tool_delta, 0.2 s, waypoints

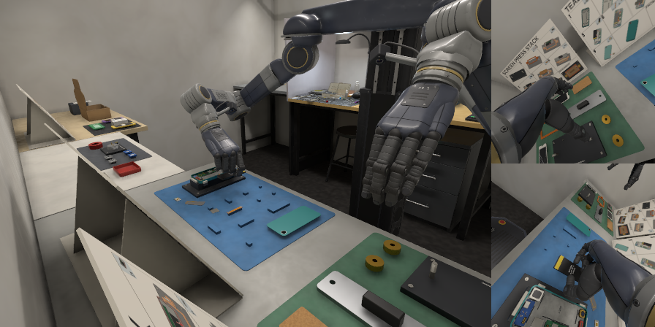R -59 335 735, 2 100 0, 62 -1 -78, 16, tips 17 25 107, 17 67 108, 6 45 64, -10 42 58, -22 41 52. L 208 194 387, 0 100 0, 77 0 63, 96, tips 15 12 123, 21 -106 124, 4 -106 125, -13 -107 122, -28 -104 102. Base. Camera 386, -2 38 93, 100 5 0

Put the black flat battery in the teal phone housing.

R492456500501501501485t500504498i501495498m500500500r500499501l500500500 L500500500500500500500 B500500500
